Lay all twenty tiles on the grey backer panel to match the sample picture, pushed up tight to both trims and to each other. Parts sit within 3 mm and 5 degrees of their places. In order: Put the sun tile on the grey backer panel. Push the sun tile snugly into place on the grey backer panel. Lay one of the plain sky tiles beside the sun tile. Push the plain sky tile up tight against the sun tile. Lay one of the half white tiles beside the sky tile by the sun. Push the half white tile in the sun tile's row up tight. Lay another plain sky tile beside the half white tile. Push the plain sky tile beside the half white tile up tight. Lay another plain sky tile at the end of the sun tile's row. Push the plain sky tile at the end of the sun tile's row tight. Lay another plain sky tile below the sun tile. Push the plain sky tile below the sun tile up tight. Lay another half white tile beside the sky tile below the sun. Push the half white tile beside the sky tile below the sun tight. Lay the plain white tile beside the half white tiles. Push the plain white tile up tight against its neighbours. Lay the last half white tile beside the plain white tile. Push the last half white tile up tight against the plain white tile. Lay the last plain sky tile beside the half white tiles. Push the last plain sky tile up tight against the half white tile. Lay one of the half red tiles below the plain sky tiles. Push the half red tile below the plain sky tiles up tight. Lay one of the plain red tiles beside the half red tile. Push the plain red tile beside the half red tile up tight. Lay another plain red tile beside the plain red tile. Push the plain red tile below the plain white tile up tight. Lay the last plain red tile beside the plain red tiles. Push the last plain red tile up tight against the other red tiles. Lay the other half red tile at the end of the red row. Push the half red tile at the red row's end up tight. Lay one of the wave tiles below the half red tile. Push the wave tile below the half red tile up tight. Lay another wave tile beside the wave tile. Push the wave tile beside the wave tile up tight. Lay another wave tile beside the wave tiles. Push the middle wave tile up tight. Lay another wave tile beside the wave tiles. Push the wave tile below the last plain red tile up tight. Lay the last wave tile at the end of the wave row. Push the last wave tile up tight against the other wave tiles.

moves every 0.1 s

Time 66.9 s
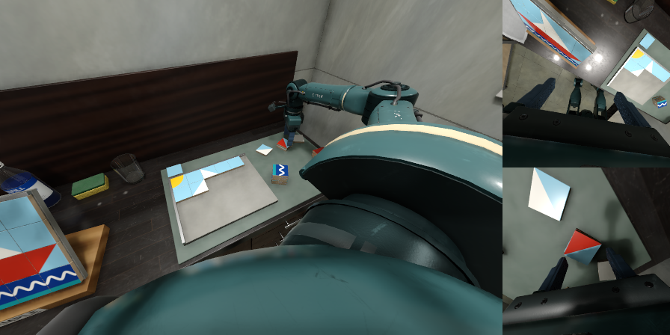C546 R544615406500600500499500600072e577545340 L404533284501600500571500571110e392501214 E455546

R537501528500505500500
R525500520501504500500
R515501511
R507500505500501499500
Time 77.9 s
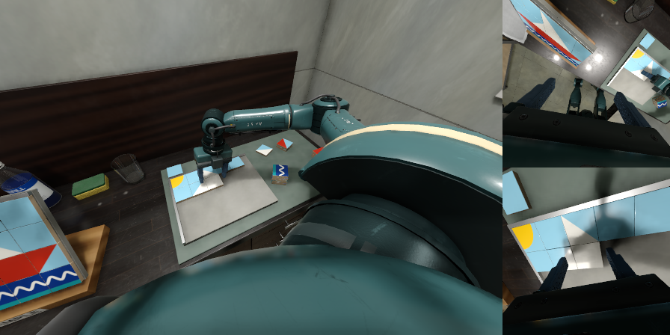C546 R467616346484598492587518546072e550555348 L404534284501600500571500571110e392501214 E455546

R502499501503500494500
R503499503503500493500
R506498505504499492500
R514498513504496493500
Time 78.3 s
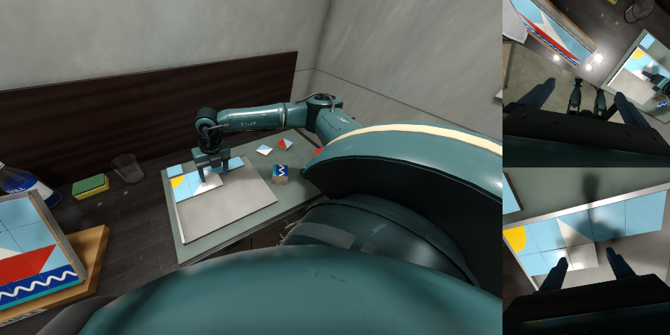C546 R469615347495600497588506548072e546554349 L404534284501600500571500571110e392501214 E455546

R524499523503494494500
R535499534502491496500
R542500541501489498500
R546500544500488499500
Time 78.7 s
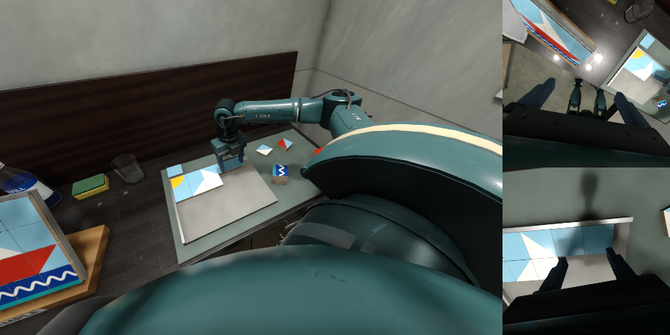C546 R485615363500600500580500560072e556551348 L404534284501600500571500571110e392501214 E455546

R546500544500488500500
R546501546500487500500
R545502545500487499500
R542502541500488499500
